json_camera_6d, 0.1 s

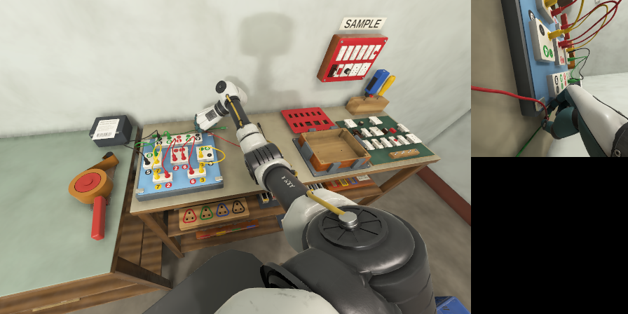R -149 -122 808, -42 21 88, -74 49 -46, 3, tips 15 32 124, 16 59 125, 6 42 72, -10 40 66, -21 39 59. Base. Head -38 46. Camera 578, 5 -64 -77
{"arm": {"position": [-0.149, -0.122, 0.808], "rotation": [0.530, 0.846, 0.051, -0.739, 0.490, -0.463], "gripper": 0.003, "thumb": [0.015, 0.032, 0.124], "index": [0.016, 0.059, 0.125], "middle": [0.006, 0.042, 0.072], "ring": [-0.010, 0.040, 0.066], "little": [-0.021, 0.039, 0.059]}, "base": [0.000, 0.000, 0.000], "head": [-0.662, 0.806]}

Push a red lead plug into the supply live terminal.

{"arm": {"position": [-0.152, -0.128, 0.803], "rotation": [0.530, 0.846, 0.053, -0.739, 0.492, -0.460], "gripper": 0.007, "thumb": [0.015, 0.033, 0.124], "index": [0.015, 0.065, 0.126], "middle": [0.006, 0.042, 0.074], "ring": [-0.010, 0.040, 0.066], "little": [-0.021, 0.039, 0.060]}, "base": [0.000, 0.000, 0.000], "head": [-0.662, 0.806]}
